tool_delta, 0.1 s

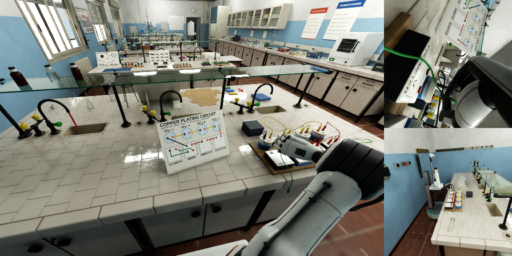R 532 565 641, 15 30 94, -98 -8 18, 0, tips 25 52 155, 26 78 157, 9 64 90, -14 61 80, -31 59 72. Base. Camera 1599, 0 58 81, 100 0 0

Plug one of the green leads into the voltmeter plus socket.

Rt500505498i501495498m500500500r499500500l501500500 B500500500
